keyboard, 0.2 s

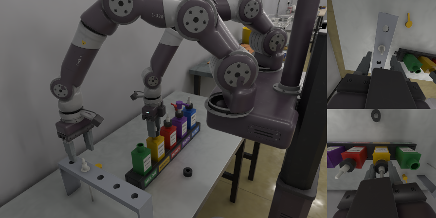R -51 513 795, 0 100 0, -38 0 -92, 37. L -272 457 599, 0 100 0, 55 0 83, 56. Base. Camera 688, -1 46 89, 100 3 0

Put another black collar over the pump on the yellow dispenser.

R> w1 e20 x10
